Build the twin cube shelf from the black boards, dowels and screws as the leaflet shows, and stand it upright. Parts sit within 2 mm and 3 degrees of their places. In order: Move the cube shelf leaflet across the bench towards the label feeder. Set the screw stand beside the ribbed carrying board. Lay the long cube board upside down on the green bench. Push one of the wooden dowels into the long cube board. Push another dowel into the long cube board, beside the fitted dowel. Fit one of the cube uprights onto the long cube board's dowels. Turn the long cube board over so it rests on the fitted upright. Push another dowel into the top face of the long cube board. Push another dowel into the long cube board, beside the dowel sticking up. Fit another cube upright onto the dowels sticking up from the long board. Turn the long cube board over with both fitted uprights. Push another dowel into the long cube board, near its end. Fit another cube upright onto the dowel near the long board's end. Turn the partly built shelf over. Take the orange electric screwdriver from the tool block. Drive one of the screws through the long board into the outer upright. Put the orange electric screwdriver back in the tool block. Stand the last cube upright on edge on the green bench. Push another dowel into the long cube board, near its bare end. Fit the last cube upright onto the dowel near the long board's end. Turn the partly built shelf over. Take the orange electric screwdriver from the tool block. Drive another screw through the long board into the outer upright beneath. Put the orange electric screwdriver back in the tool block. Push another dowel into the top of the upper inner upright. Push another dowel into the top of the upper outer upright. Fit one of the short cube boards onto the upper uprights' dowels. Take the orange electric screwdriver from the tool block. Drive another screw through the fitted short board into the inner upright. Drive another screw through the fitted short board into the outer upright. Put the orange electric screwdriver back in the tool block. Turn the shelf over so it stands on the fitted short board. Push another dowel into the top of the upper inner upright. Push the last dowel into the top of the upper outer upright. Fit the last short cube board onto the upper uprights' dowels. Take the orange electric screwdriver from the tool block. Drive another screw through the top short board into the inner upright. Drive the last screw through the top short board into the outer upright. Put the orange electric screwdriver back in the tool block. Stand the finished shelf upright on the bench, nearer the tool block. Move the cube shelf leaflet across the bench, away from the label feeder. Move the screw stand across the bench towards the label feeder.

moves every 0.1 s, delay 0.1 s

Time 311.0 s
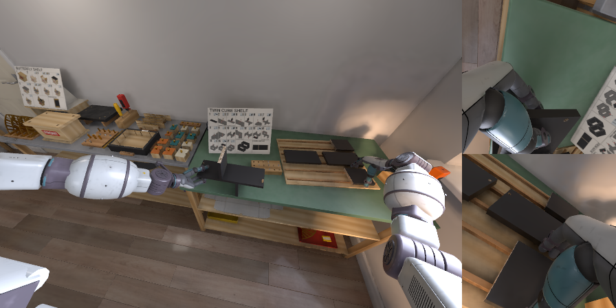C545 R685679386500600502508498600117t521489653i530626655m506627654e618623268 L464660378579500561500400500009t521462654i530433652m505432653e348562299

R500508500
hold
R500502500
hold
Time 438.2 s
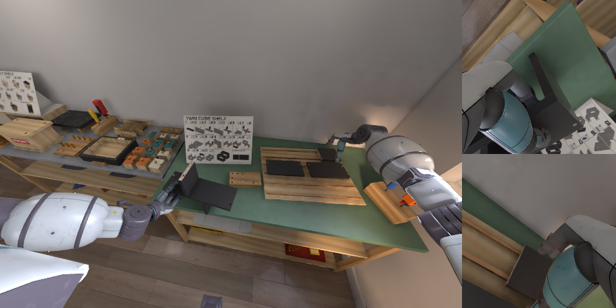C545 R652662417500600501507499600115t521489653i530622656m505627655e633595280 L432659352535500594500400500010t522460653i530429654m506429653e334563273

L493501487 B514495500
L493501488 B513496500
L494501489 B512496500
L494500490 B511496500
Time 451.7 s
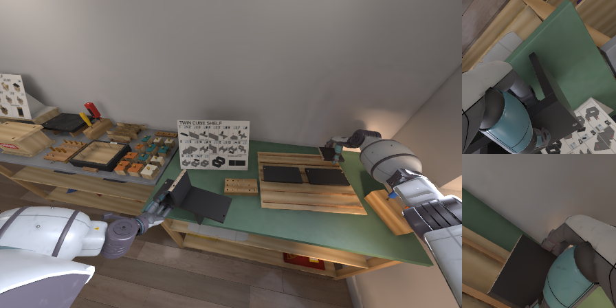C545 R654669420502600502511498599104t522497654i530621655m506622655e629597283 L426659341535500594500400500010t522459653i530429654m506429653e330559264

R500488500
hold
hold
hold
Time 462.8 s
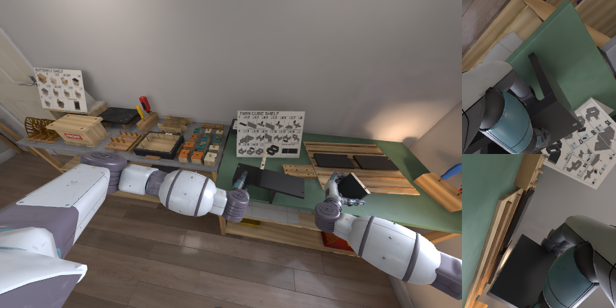C545 R637660344599507516484498599104t522497654i530621655m506621655e651602232 L515659367535499594499400500010t522459653i530429654m505429653e396598326

R497526490499500494500
R500523495
R500518499
R500512500500500500500
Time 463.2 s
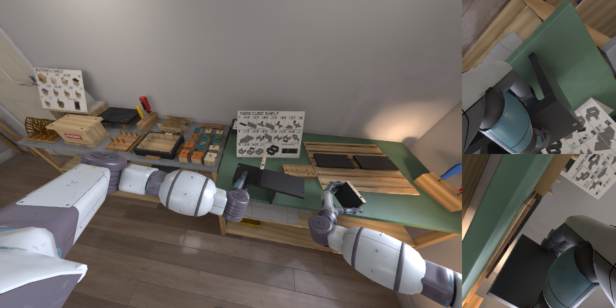C545 R637668341599499516484500599104t522497654i530621655m506621655e649606232 L515659367535499594499400500010t522459653i530429654m505429653e396598325

R500506500
hold
hold
R500500500
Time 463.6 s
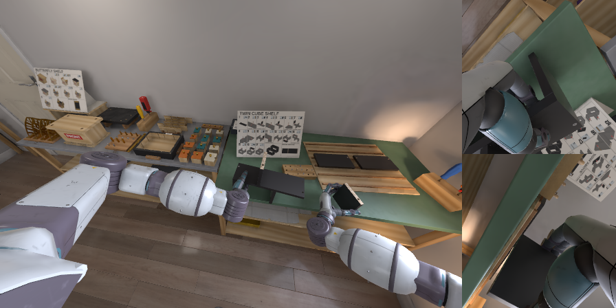C545 R636671341599499516484500599104t522497654i530621655m506621655e648608232 L515659367535499594499400500010t522459653i530429654m505429653e396598325

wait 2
R500501500
R500502500
R499505499
R499506499500500499500
R499507499
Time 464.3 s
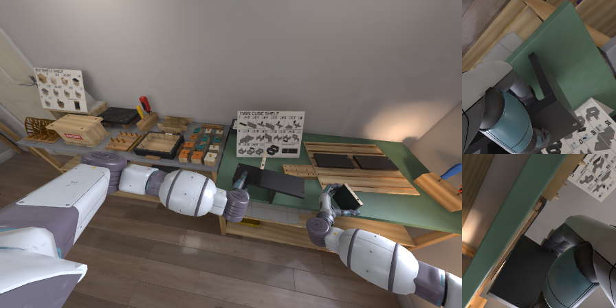C545 R636672341599499516484500599104t522497654i530621655m506621655e647609232 L515659367535499594499400500010t522459653i530429654m505429653e396598325

R500507499500500499500
R500506499
R500504499e499500503
R500503499
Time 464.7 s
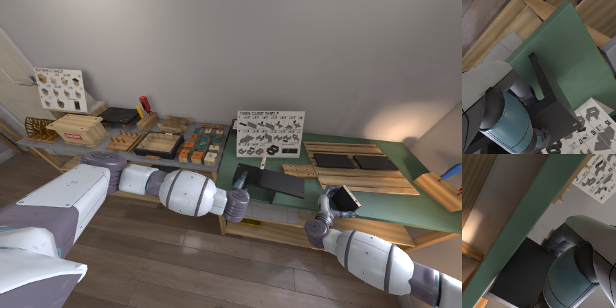C545 R636675341599497516484500599104t522497654i530621655m506621655e646610233 L515659367535499594499400500010t522459653i530429654m505429653e396598325

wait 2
R500502500t501521502i500485502m500492500
Rt501500500i501500500m501500500
R500501501500500500500t501499500i500501500m500501500
R500500502
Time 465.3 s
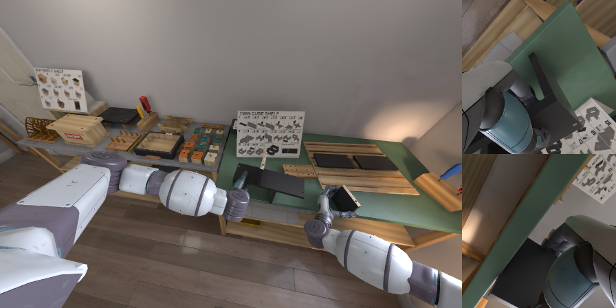C545 R636675341599497516484500599107t520495654i529623655m505623654e646610234 L515659367535499594499400500010t522460653i530429654m505429653e396598326

Rt501500501i500500501m500501501
Ri500500501m500501500
R500500501t501498500i500503500m500505500
Rt501495499i501504499m500506500
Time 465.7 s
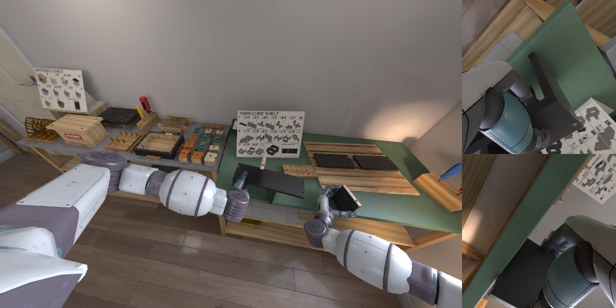C545 R636675341599497516484500599113t520492653i529626655m505624655e646610234 L515659367535499594499400500010t522460653i530429654m505429653e396598326

Rt502494498i501505498
Rt501494498i501505498
R499499500t500498499i500503499
R497499499i500502499m501501499
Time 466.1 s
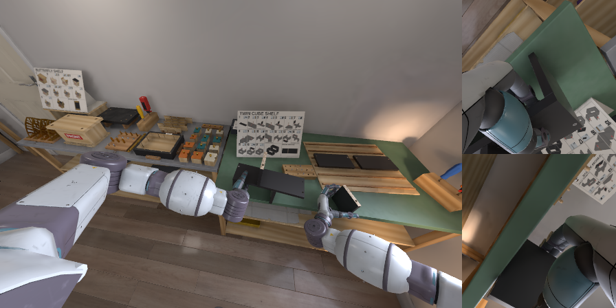C545 R636675341599497516484500599119t522486651i530627654m505630655e646610234 L515659367535499594499400500010t522459653i530429654m505429653e396598326

R492498499
R487497498
R484495498
R484495498
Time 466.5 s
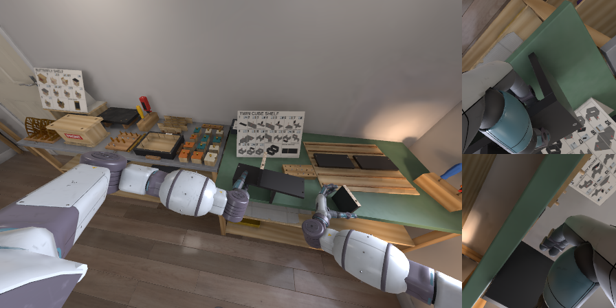C545 R632674341599497516484500599119t521486651i530629653m506630654e645611234 L515659367534499594499400500010t522459653i530429654m505429653e396598326

R487496498
R491498498
hold
R499500500
